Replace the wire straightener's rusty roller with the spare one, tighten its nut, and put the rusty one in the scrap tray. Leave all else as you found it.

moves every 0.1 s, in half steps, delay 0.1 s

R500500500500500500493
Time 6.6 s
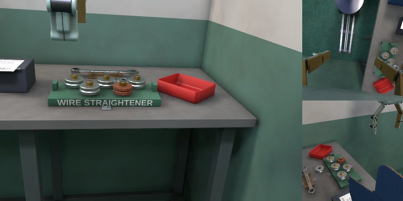C522 R470519367500600500484500599176e391352335

R498504518
R497510544500500500479
R495520577
R492526603498500501481
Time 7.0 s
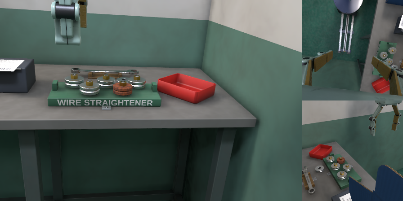C522 R469520372500600500484500599155e392353338

R491530623
R490530630499498498480
R491532628
R489530628502500499482
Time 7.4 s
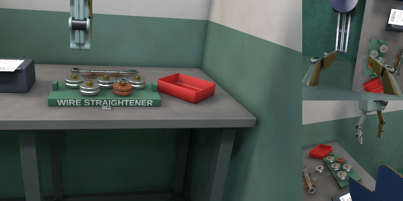C522 R468526397500600498484502599126e394360353

R491532629
R491530628504500499481
R491532628
R489532628504498499481
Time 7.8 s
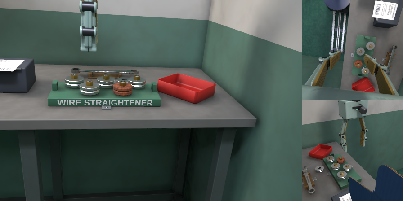C522 R466533423500600497484503599098e395370370

R491532629
R491530629504500499481
R491530628504500499500
R491532628504500499481
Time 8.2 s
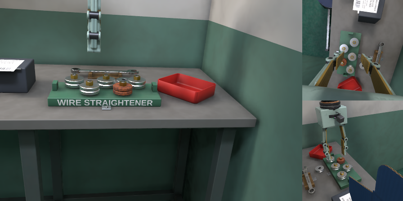C522 R463539450500600496484504599069e395382386

R491532628
R491534628503498497485
R493540618
R494550603504500499500
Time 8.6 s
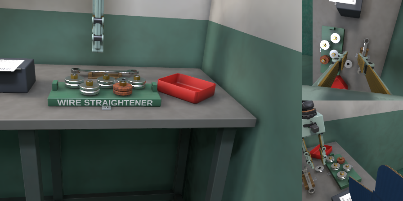C522 R461546476500600495483505598045e394398402

R497552572
R500546540
R501530515
R501516504
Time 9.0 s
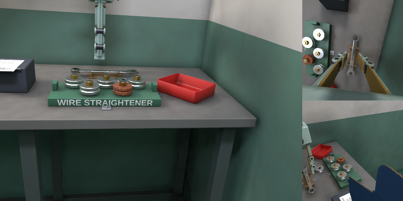C522 R460555489500600495484505599045e395413413

R502508499
R502504499
hold
hold
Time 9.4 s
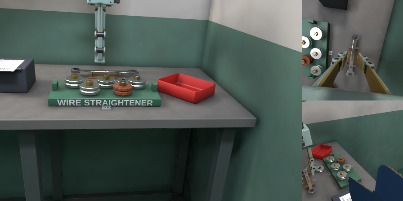C522 R461557489500600497484503599045e395414413

R500502500500500500493
R500518500
R500538500
R500548500
R500544500
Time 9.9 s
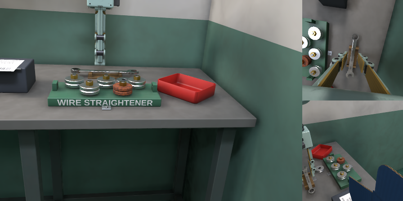C522 R461561489500600497484503599045e396416414

R500530500
R500518500
hold
R500502500
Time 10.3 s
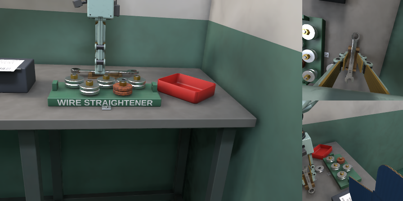C522 R461567489500600497484503599038e397420415

hold
R500500500500500500462
hold
hold
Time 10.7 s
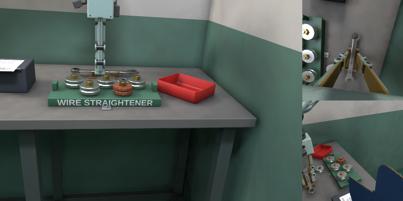C522 R461568489500600497484503599030e397420415

hold
hold
hold
hold
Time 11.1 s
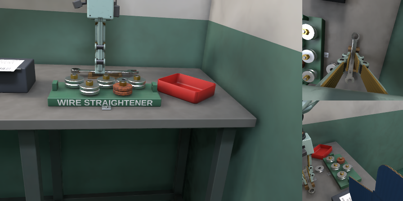C522 R461568489500600497484503599018e397420415

hold
R501474497
R503448492502498499500
R507422474502490499500
R513422450502480499500
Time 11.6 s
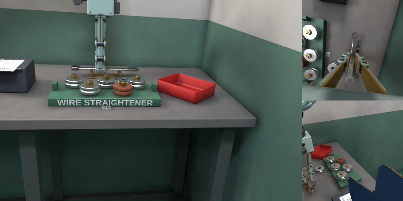C522 R461563488501600497483503599018e396417414

R521442419501466502500
R529466395499458503500
R530490382499454503500
R530496377496452501500
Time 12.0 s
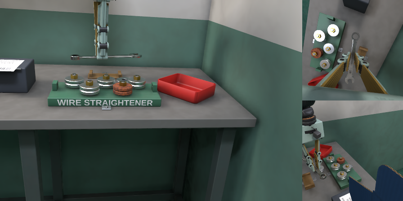C522 R465551474502600499462501592018e397401402

R530496377498450501500
R531498379496450501500
R533500378496450501500
R533500378496452501500
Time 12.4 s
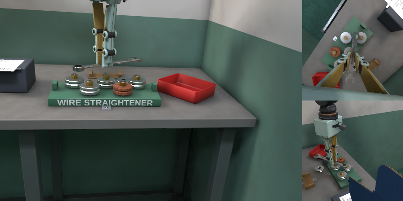C522 R471551448501600501432500573018e402391388

R532500377498452501500
R531498379498452501500
R529498380498450501500
R530502382496452501500
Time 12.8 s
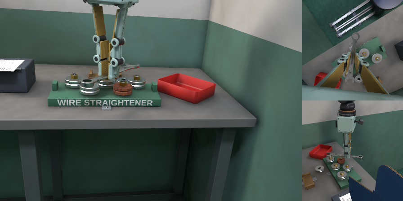C522 R478551423501600501411500545018e407385374

R527512396496458501500
R523524414497466499500
R513534450497478499500
R505530479
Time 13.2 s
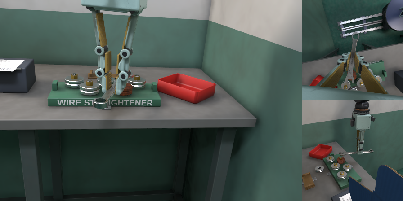C522 R483554402500600501401499516018e413383362

R500520500
R499512503
hold
R501502502
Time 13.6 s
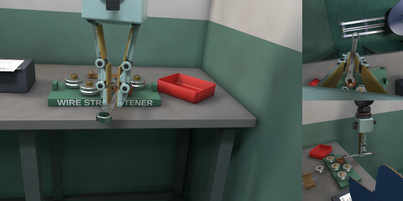C522 R484558399500600500401500512018e415385362

hold
R500500500
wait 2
R499500503
R500500506
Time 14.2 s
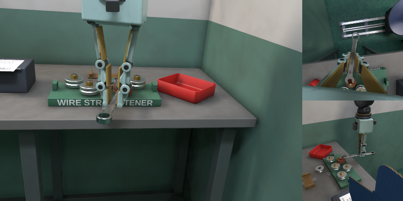C522 R484559399500600500401500512018e415385362

R500500511
R500498511
R498498511
R497498510
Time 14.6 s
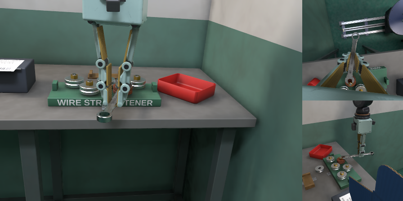C522 R484559401500600500401500512018e415386363

R499500509
R499500509
R499500509
R497498510
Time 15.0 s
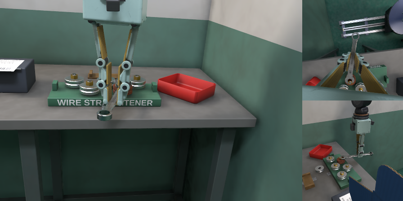C522 R483559403500600500401500512018e415386364

R498498511
R498498511
R499500509
hold
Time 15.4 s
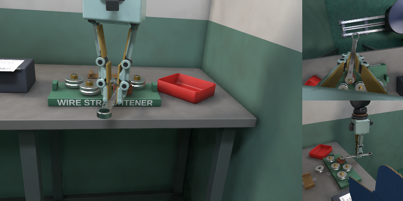C522 R483559405500600500401500512018e414387365

hold
R504498500502496499500
R511498500500490500500
R517498500500484500500
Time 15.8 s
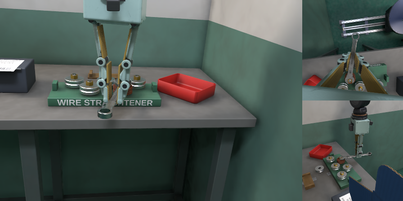C522 R483559405500600500401500510018e415387366

R520498501500480500500
R526498501499476498500
R531498503501472497500
R534500506501466497500
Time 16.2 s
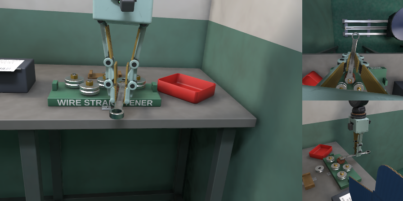C522 R487559405499600500400499496018e416389365

R535500508501464497500
R536500510500464496500
R537500512500464496500
R533500513500466496500
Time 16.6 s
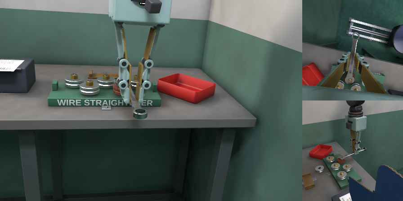C522 R495559407498600500404498472018e420393365

R529500515502468495500
R525500514502472495500
R519500512500478496500
R510500509501486497500
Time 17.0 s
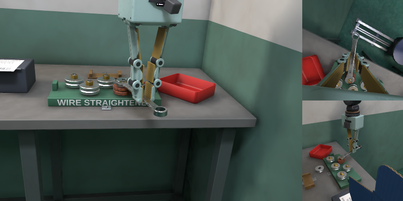C522 R501559409499600500413499451018e422398366

hold
hold
R498500501
R500498500
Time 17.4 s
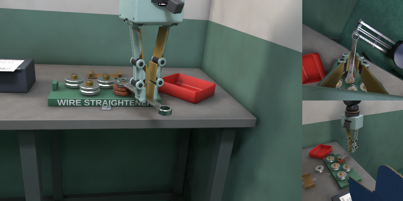C522 R502559410501600500415501448018e422398366

R505480496
R509462495500504500500
R494456519500524500500
R476468554500546500500
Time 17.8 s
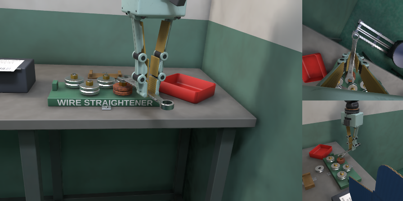C522 R503554410500600500413500450018e422396366

R458484587498560501500
R450494598498568501500
R445500602501570502500
R445500602503570501500
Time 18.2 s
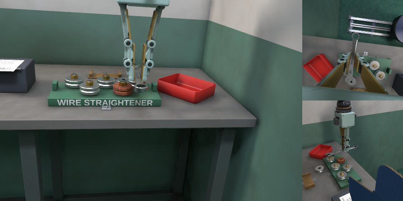C522 R494551427500600499400500493018e416395374

R447498602503568501500
R446500600503570501500
R446498600502570499500
R446498600502570499500
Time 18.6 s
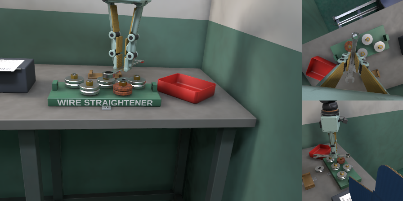C522 R483551448500600499409500542018e409398386

R445500602503568501500
R447502602504568500500
R447502602504570500500
R445504602503572501500
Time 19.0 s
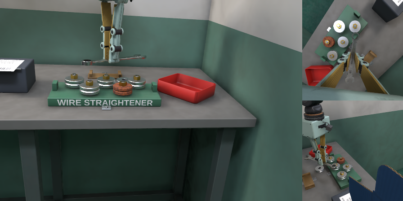C522 R472551469500600499440501580018e402402398

R450520594502564499500
R459540578502552499500
R472558551504536499500
R485566529504520500500
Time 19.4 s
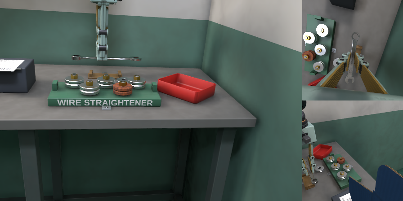C522 R462557486500600498479502598018e396410410

R495556510504508500500
R500538500
R501520497
R502508499
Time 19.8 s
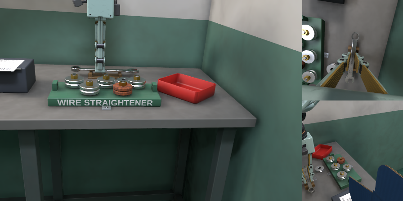C522 R461567489500600500485500599018e397418414

R500504500
hold
hold
R500500500500500500518
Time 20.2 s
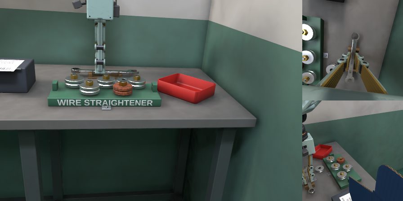C522 R461568489500600500485500599018e397418414

hold
hold
hold
hold
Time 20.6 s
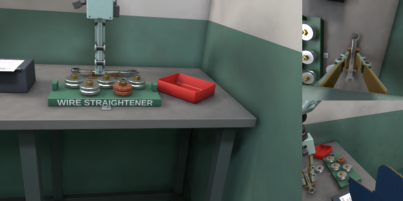C522 R461568489500600500485500599036e397418414

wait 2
R502484499
R501458497
R507432485500508500500
R517422461500520500500
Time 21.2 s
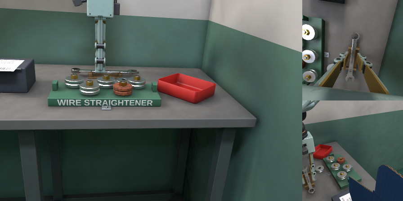C522 R461564489500600500485500599036e397416413

R531436430500534500500
R545460404499546503497
R550486389499554503500
R554498383499558503500
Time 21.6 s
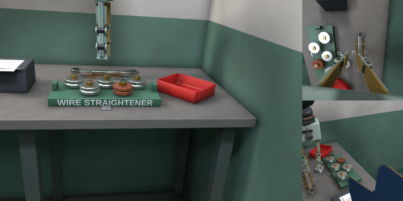C522 R467551476501600501507499600036e398403403

R553500381498558501500
R556500383498558501500
R551504387496556501500
R548510394496552501500
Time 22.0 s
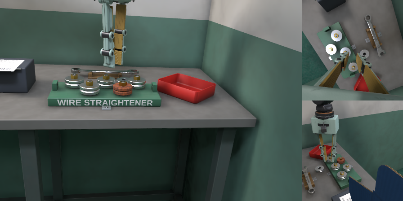C522 R478551452500600501547499588033e405396389

R535522423498538501500
R520536456497522499500
R508536486
R500526500496500500481
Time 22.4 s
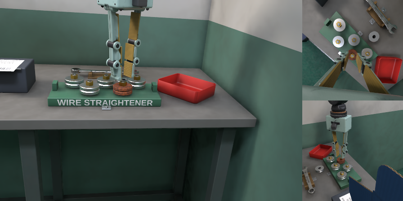C522 R485555435500600502570499571033e412396380

R500510500
hold
hold
hold
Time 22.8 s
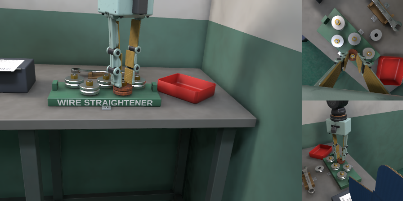C522 R485559435500600500570500571033e413398382

hold
hold
hold
hold
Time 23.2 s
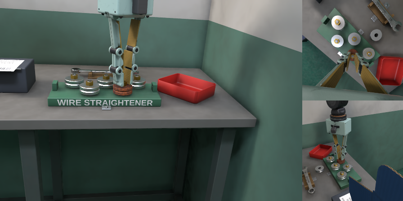C522 R485558435500600500570500571018e413398382

hold
R500500500500466500500
R500500500500432500500
R500500500500414500500
R498500501500414500500
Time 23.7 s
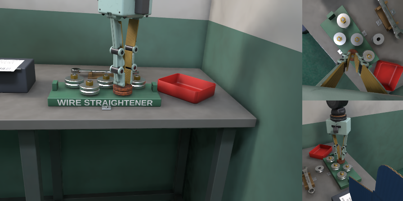C522 R485558435500600500552500586018e413398382

R498500501500414500500
R500500500500414500500
R500500500500414500500
R500500500500414500500
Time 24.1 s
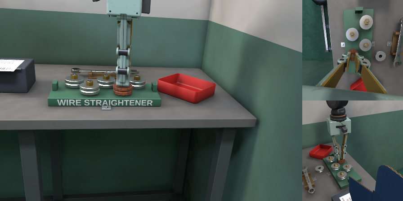C522 R485558435500600500492500600018e413398382

R500500500500414500500
R500500500500414500500
R500500500500414500500
R500500500500414500500
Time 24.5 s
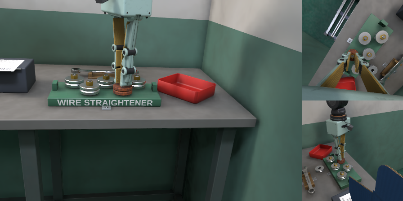C522 R485558435500600500436500577018e413398382

R500500500500414500500
R500500500500414500500
R500500500500414500500
R500500500500414500500
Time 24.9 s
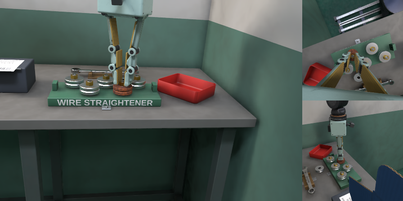C522 R485558435500600500403500525018e413398382

R500500500500414500500
R500500500500414500500
R500500500500414500500
R500500500500414500500
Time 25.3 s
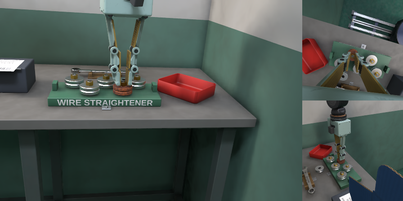C522 R485558435500600500407500464018e413398382

R500500500500414500500
R500500500500414500500
R500500500500412500500
R500500500500412500500
